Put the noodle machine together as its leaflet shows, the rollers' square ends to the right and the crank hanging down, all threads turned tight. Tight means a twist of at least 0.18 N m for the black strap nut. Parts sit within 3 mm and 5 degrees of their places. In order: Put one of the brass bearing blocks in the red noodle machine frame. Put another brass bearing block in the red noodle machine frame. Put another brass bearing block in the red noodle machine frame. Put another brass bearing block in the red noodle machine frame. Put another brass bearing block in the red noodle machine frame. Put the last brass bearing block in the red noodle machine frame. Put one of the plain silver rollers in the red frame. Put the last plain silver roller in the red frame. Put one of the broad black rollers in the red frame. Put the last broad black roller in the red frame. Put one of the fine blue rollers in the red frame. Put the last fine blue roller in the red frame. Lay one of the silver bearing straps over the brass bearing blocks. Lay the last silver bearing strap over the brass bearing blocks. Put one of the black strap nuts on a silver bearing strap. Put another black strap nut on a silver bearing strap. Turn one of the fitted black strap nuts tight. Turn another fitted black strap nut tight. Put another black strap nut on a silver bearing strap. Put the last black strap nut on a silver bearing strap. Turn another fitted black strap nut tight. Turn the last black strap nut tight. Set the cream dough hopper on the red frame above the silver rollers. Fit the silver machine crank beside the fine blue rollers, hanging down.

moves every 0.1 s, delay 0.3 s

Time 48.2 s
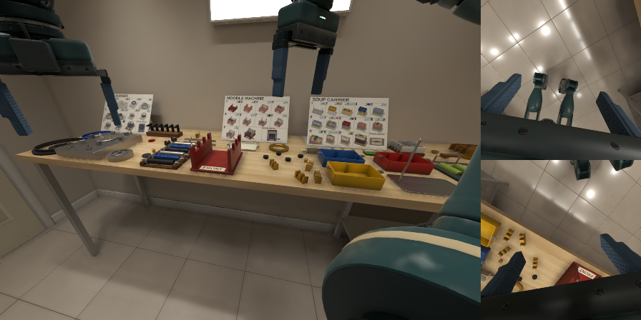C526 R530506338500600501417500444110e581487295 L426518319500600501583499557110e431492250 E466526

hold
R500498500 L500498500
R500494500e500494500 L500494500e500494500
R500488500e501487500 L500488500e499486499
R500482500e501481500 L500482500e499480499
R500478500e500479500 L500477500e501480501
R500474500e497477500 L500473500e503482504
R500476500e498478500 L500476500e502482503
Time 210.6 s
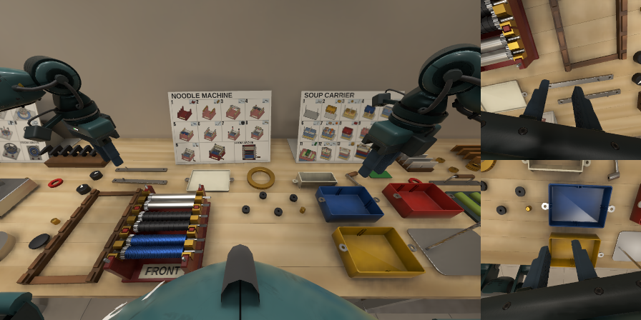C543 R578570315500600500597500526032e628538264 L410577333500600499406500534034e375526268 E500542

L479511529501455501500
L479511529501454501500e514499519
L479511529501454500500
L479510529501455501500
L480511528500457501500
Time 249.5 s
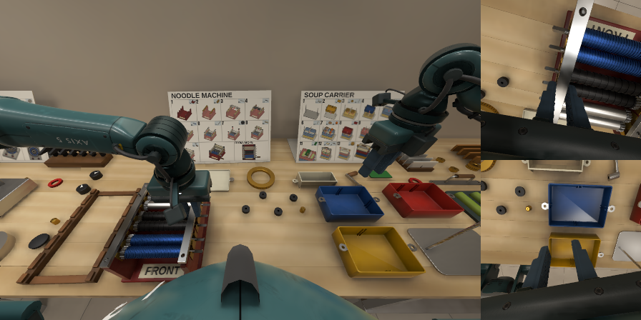C543 R577570315499600500597500526032e628538265 L470591301501600501400501497015e396525293 E500542

L502502499
L502502498
L501502498
L500502497
L499502497
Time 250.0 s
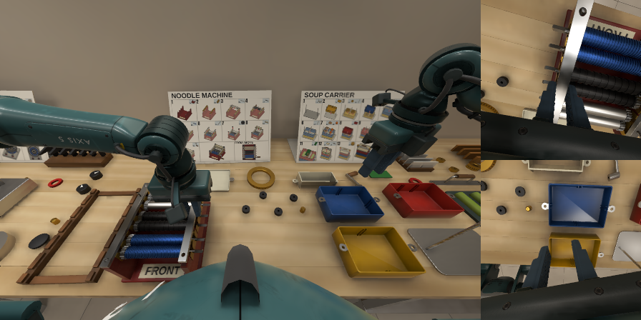C543 R578570315500600500597500526032e628538264 L471591301500600501400500497015e397524294 E500542

L498502498
L497502499500500500500
L496502500
L500502500
hold
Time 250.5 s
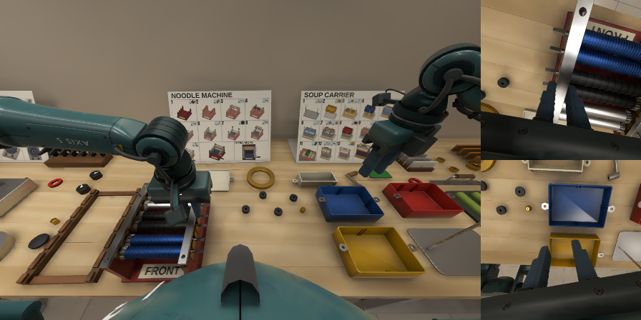C543 R577570315499600500597500526032e628538264 L471591300501600501400501497015e397525294 E500542

L501501500500500500500
L501502500
L501502500
L500503500
L500503500
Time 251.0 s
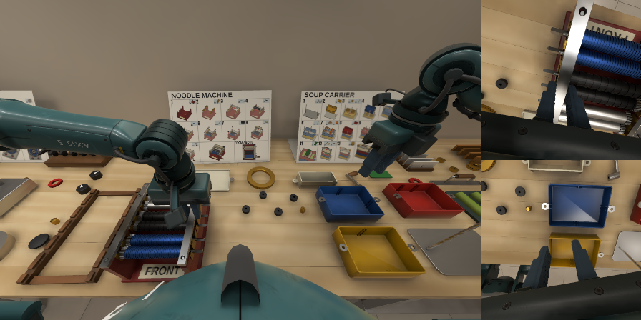C543 R578570315500600500597500526032e628538264 L470592300500600501400501497015e396525294 E500542

L500503500
L500503500500501500500
L500503500
L500503500
L500504500
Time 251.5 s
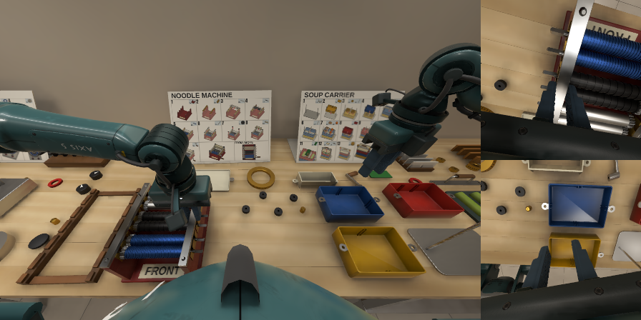C543 R578570315500600500597500526032e628538264 L470594300501600501400501497015e397526294 E500542

L500504500500500500500
L500505500
L500504500
hold
L500503500500500501500
L499503499
L500499500500500500500
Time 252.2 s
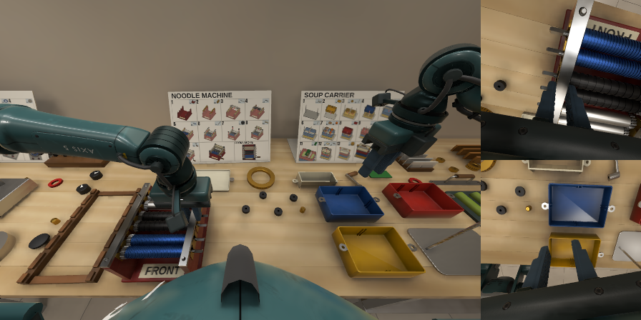C543 R578570315500600500597500526032e628538265 L470595300500600502400500498015e397527294 E500542

hold
hold
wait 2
L500500500500500500513
hold
hold
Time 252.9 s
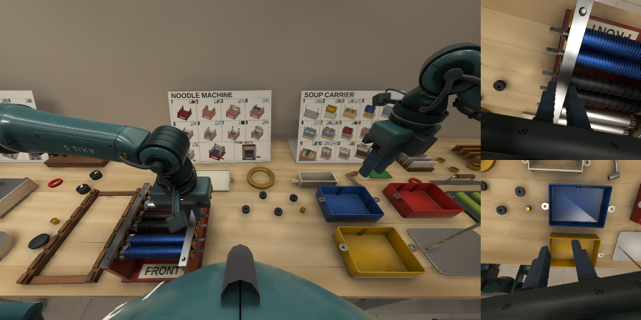C543 R578570315500600500597500526032e628538264 L470594300500600502400500498015e397526294 E500542

hold
L500499500
L500491500
L500481500
L500476500
L500476500500500500516
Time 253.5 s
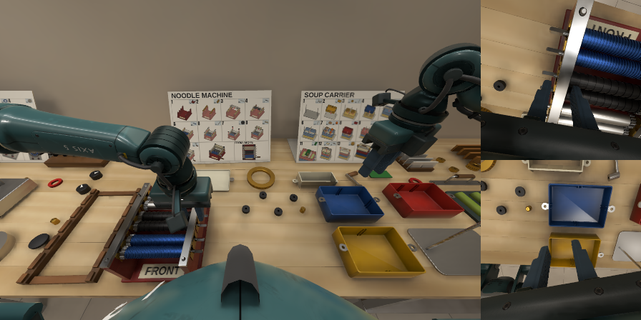C543 R578570315500600500597500526032e628538264 L470594300500600502400500498028e397526294 E500542

L505484503500497500500
L512494508500493500500
L524503515499487500500
L534508522499481500500
L541510526500477500500e542500523
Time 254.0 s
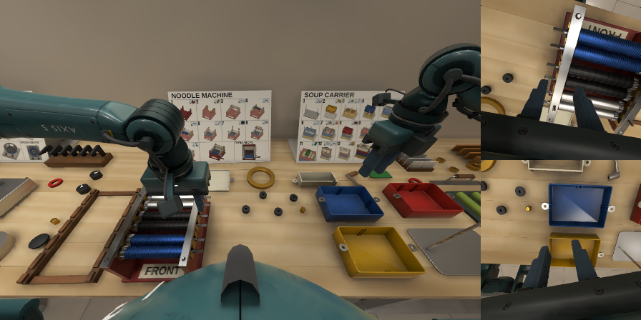C543 R578570315500600500597500526032e628538265 L472583301500600502400500495044e399521294 E500542

L543510527500475499500e544500520
L544511528500474499500e545502517
L545511528500474499500
L546511528500474499500
L544511528500475500500
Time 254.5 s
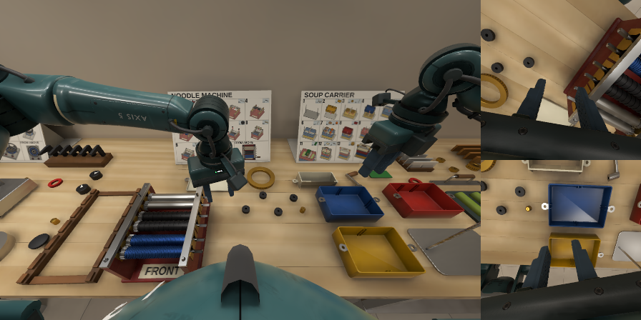C543 R578570315500600500597500526032e628538264 L489587312500600501408500462044e416521303 E500542

L541512526500477500500
L536513523501479499500
L528519518501483499500
L519526513501489500500
L510524507500495500500
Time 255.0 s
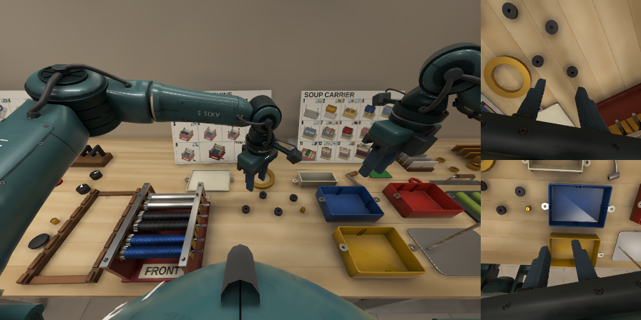C543 R577570315500600500597500526032e628538264 L515594328500600499438499421044e446527309 E500542

L503517503500498499500
L500509500
hold
hold
hold
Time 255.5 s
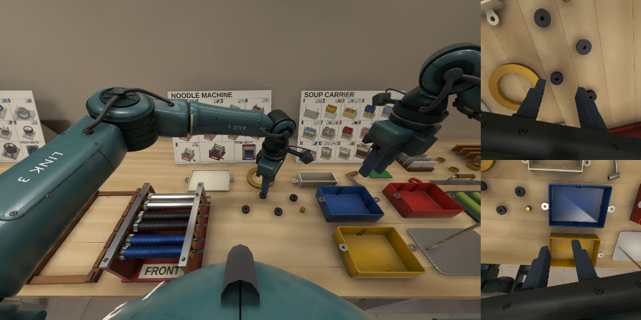C543 R577570315500600500597500526032e628538264 L522604333500600499450499413044e453533310 E500542

L497506504
L495513507501500501500
L495521507
L496526505
L498526503
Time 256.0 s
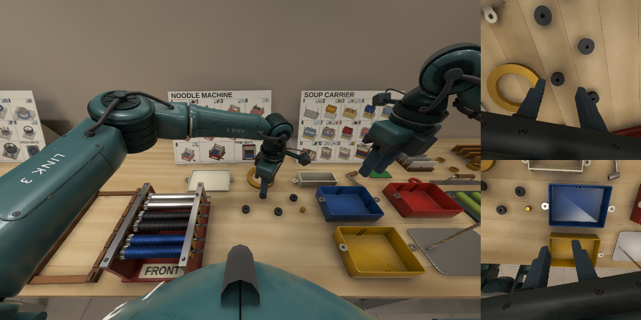C543 R578570315500600500597500526032e628538265 L521606334500600500450500413044e452534310 E500542

L499522501
L500516500
L500511500
hold
L500501500
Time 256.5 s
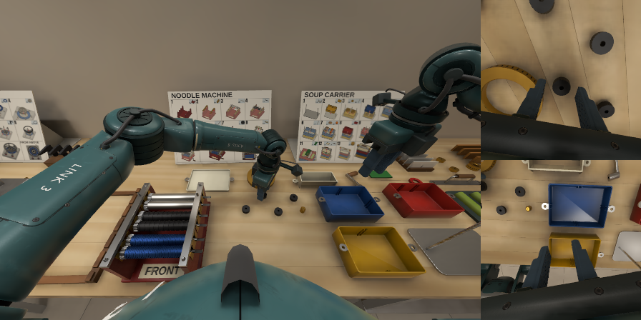C543 R578570315500600500597500526032e628538264 L520619336500600500450500413044e454541310 E500542

hold
hold
L500500501500500500460
L500500500500500500460
L500500500500500500460
L500500500
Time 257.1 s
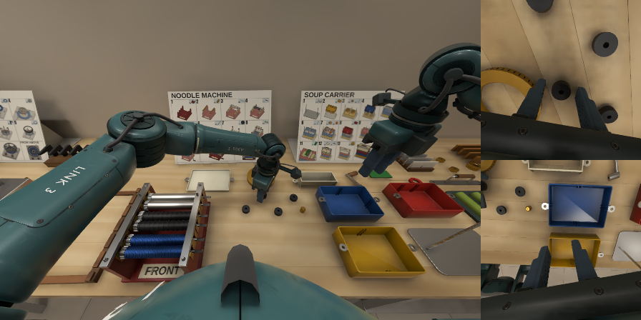C543 R578570315500600500597500526032e628538264 L520621336500600501450500413044e454542310 E500542

hold
hold
L500498500
L500490500
L500479500
L499466500
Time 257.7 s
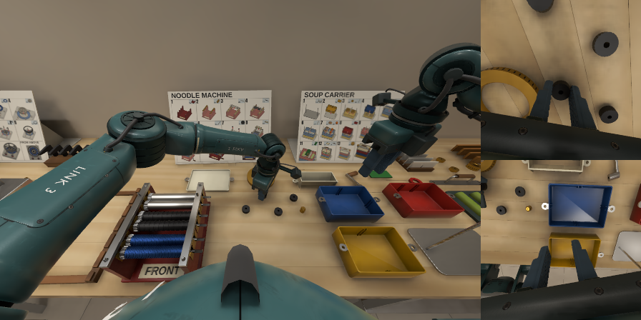C543 R578570315500600500597500526032e628538264 L520621336500600501450500413025e454543310 E500542

L499456500
L494455499499499500500
L487460497499498500500
L476469496500496500500
L465478493500495500500
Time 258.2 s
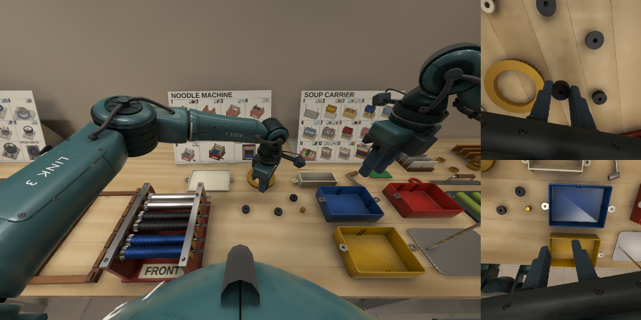C543 R578570315500600500597500526032e628538264 L519607336500600501451501413025e452535310 E500542

L457484491499494500500
L452486490499493500500
L450487490499492501500
L450488490499492501500
L449488490500492500500
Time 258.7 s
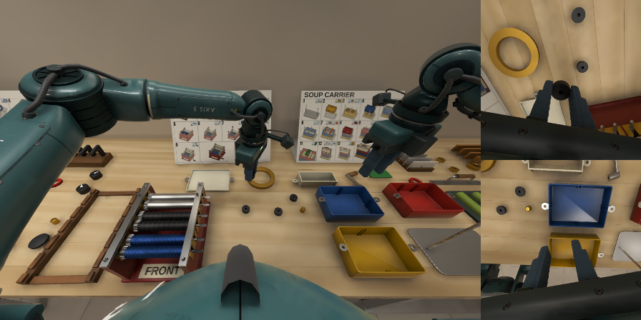C543 R578570315499600500597501526032e628538264 L502590332500600501458501409025e429523308 E500542

L450488490500492500500e455491478
L450488490499492501500e457492475
L450488490499492501500e458497473
L450488490499493500500e459500470
L449487490500493500500e462500467
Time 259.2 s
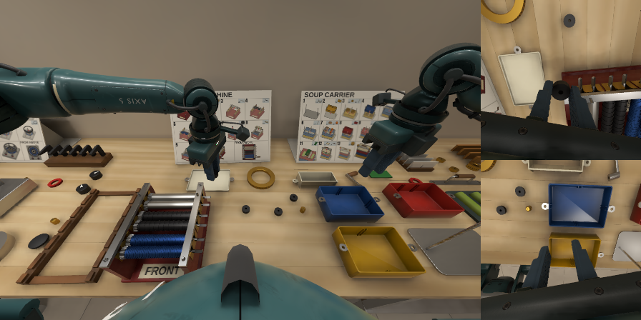C543 R578570315499600500597501526032e628538264 L478584327501600501471501404025e409519300 E500542

L450488490500492501500
L450488490499492501500
L450488490499492501500
L451488490500493500500
L458489492500494500500
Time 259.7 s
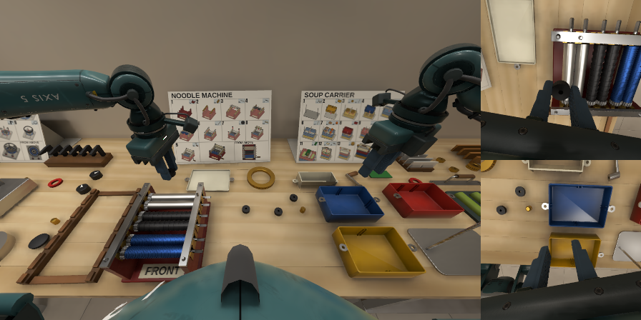C543 R578570315499600500597501526032e628538264 L448577321501600501487501401025e383520278 E500542

L465491494499495501500
L475493496499496501500
L485496497500497501500
L493498499
L498500500
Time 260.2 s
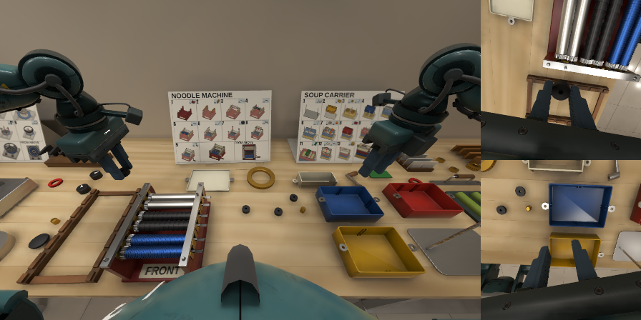C543 R578570315499600500597501526032e628538264 L425571316501600500498500400025e373525263 E500542

hold
L500500500
R499501500500498500512
R494504500500491500500
R487507500500481500500
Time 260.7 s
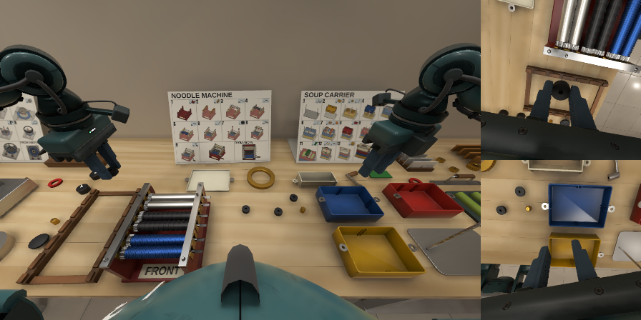C543 R578570315500600500597500526032e628538264 L422570315500600500500500400025e372526261 E500542

R479512501500468500500
R473515501500459500500
R470517501500454500500
R470517501501454501500
R469517501500453501500e486505521
